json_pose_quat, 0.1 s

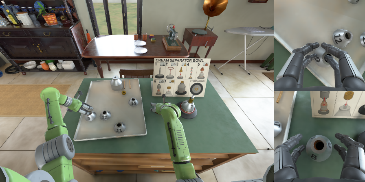R 599 -164 37, 71 2 -71, 4 -100 1, 89, tips 19 -54 147, 18 51 147, -18 51 147, -18 -52 147. L 566 332 41, 24 -46 -85, -64 -74 22, 4, tips 18 12 147, 18 -8 147, -18 -14 147, -18 14 147. Base. Camera 113 0 693, 70 0 -72, 0 -100 0
{"right": {"position": [0.599, -0.164, 0.037], "rotation": [0.005, -0.924, -0.020, -0.382], "gripper": 0.089, "thumb": [0.019, -0.054, 0.147], "index": [0.018, 0.051, 0.147], "middle": [-0.018, 0.051, 0.147], "ring": [-0.018, -0.052, 0.147]}, "left": {"position": [0.566, 0.332, 0.041], "rotation": [0.186, 0.911, -0.311, 0.196], "gripper": 0.004, "thumb": [0.018, 0.012, 0.147], "index": [0.018, -0.008, 0.147], "middle": [-0.018, -0.014, 0.147], "ring": [-0.018, 0.014, 0.147]}, "base": [0.000, 0.000, 0.000]}

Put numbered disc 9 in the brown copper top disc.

{"right": {"position": [0.600, -0.164, 0.037], "gripper": 0.088, "thumb": [0.019, -0.052, 0.147], "index": [0.018, 0.053, 0.147], "middle": [-0.018, 0.053, 0.147], "ring": [-0.018, -0.053, 0.147]}, "left": {"position": [0.566, 0.333, 0.041], "gripper": 0.000, "thumb": [0.018, 0.006, 0.147], "index": [0.018, -0.004, 0.147], "middle": [-0.018, -0.013, 0.147], "ring": [-0.018, 0.015, 0.147]}}
